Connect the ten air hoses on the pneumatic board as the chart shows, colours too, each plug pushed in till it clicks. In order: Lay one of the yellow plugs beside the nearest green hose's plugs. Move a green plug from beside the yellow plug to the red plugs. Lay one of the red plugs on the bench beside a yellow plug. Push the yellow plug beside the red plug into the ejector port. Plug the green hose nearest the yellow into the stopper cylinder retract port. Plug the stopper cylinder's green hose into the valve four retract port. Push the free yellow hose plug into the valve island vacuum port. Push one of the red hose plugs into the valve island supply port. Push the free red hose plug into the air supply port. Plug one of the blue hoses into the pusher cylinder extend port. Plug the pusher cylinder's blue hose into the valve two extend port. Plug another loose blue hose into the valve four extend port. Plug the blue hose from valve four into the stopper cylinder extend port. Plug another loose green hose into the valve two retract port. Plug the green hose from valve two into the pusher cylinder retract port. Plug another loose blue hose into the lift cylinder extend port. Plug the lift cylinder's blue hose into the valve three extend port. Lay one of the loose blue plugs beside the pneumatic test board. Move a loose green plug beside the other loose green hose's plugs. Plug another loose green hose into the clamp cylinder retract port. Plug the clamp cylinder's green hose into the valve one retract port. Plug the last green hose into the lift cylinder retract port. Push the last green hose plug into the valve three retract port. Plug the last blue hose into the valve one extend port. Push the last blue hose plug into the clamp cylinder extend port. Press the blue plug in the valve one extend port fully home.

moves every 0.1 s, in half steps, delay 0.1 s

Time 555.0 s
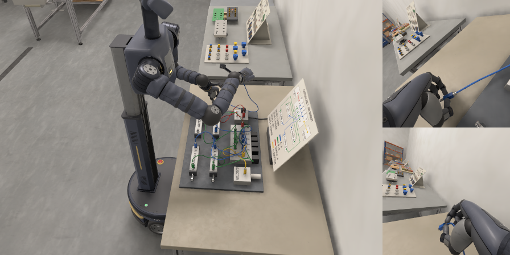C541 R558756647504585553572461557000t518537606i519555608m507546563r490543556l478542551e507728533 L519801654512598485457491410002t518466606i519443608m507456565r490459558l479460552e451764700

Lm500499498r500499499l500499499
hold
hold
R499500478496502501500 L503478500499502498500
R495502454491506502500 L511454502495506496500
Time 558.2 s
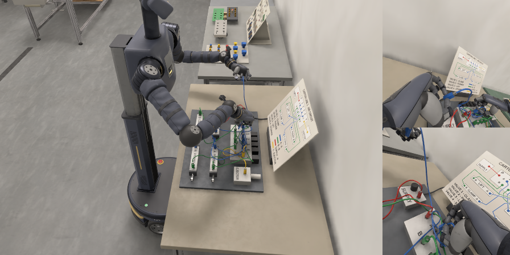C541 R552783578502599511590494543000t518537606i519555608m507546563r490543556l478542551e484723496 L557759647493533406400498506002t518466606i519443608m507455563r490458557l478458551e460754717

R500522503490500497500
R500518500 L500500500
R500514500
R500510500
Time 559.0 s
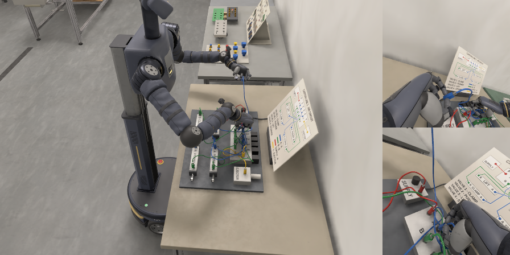C541 R552789578504600505590494543000t518537606i519555608m507546563r490543556l478542551e485727499 L557759647493533406400498506002t518466606i519443608m507455563r490458557l478458551e460754717

hold
hold
R500508500
hold
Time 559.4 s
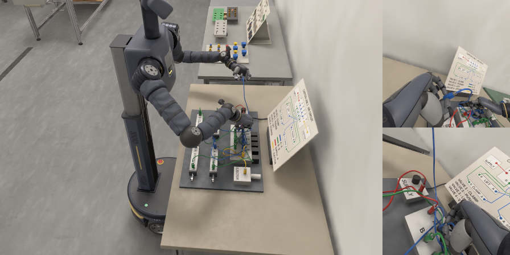C541 R552790578504600505590494543000t518536606i519555607m507546563r490543556l478542551e485728499 L557759647493533406400498506002t518466606i519443608m507455563r490458557l478458551e460754717

hold
R498512497
R498518497
R496524495
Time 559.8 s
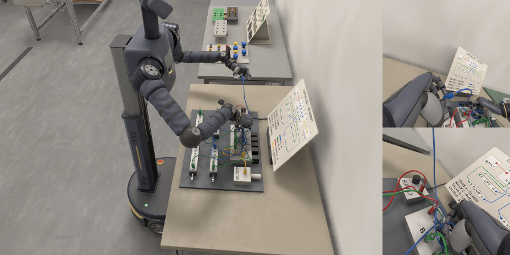C541 R552791578504600506590494543000t518536605i519555607m507546563r490543556l478542551e485728499 L557759647493533406400498506002t518466606i519443608m507455563r490458557l478458551e460754717

R495528496
R494530495498502501500
R495532494
R495532494
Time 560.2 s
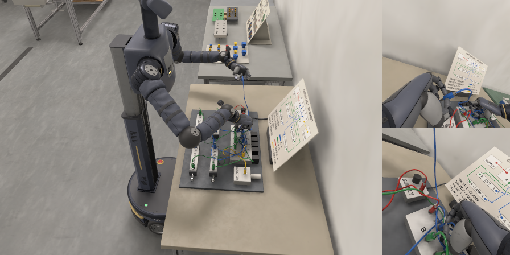C541 R552792578505600506590493543000t518537604i519556606m507546563r490543556l478542551e484729499 L557759647493533406400498506002t518466606i519443608m507455563r490458557l478458551e460753717

hold
hold
R498532494 Lt501492497i501509494r500499499
hold
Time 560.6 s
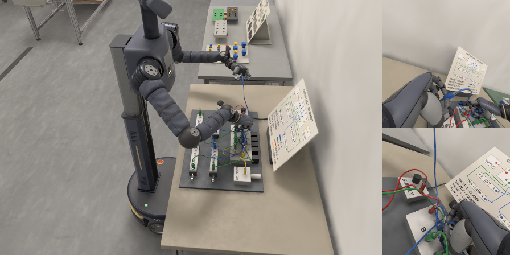C541 R552792578506600506590492543000t518537604i519556606m507546563r490543556l478542551e484729499 L557759647493533406400498506002t518466606i519443608m507455563r490458557l478458551e460754717

R498530494
R496530495
R498528497
R498520497e504498502
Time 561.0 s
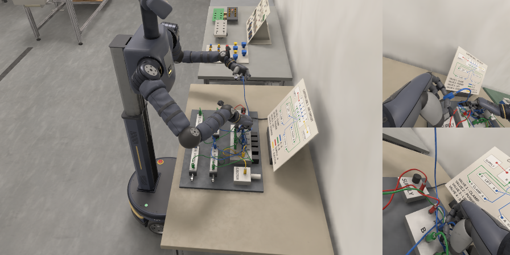C541 R552792578506600506590492543000t518536604i519556606m507546563r490543556l478542551e484729499 L556759647493533406400498506002t518466607i519443608m507455563r490457556l478458551e460754717

R499512496
R499504496
R500500497
R500500497
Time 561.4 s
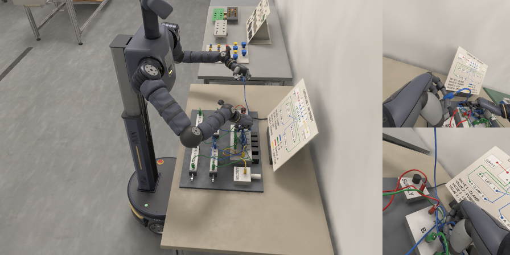C541 R552791579504600505590494543000t518537605i519555607m507546563r490543556l478542551e485728499 L557759647493533406400498506002t518466607i519443608m507455563r490457556l478458551e460754717

R500500497
hold
hold
R499510498
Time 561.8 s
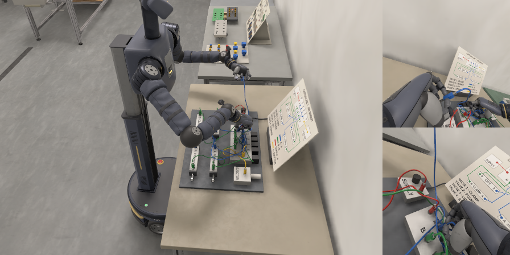C541 R552791578504600505590494542000t518537606i519555608m507546563r490543556l478542551e485728499 L557759647493533406400498506002t518466607i519443608m507455563r490457556l478458551e460754717

R496516498
R495522496
R494526495
R494530495
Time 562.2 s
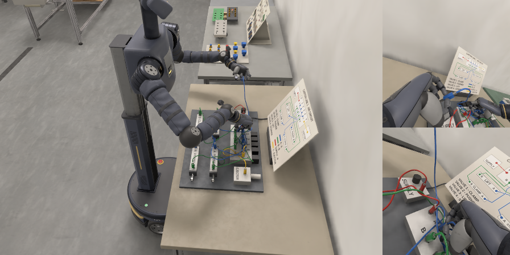C541 R552791578505600506590493543000t518537605i519556607m507546563r490543556l478542551e484728499 L557759647493533406400498506002t518466607i519443608m507455563r490457556l478458551e460753717

R494534495
R494534495
R492536493
hold
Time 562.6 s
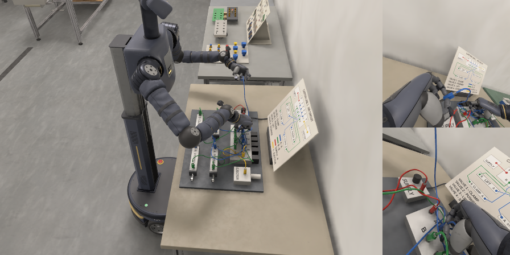C541 R552792578506600506590492543000t518537604i519556606m507546563r490543556l478542551e484729499 L556759647493533406400498506002t518466607i519443608m507455563r490457556l478458551e460753717

R494536492
R496536491
hold
R497536490
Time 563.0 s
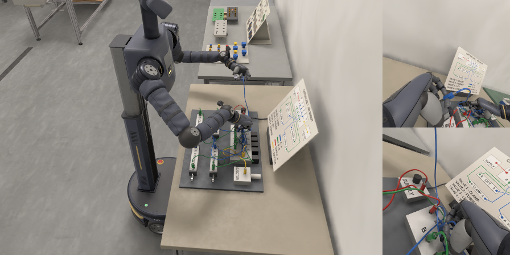C541 R552792579506600506590492543000t518537603i519556605m507546563r490543556l478542551e484729499 L556759647493533406400498506002t518466607i519443608m507455563r490457556l478458551e460754717

R498536491
R500536493
R499536496
hold
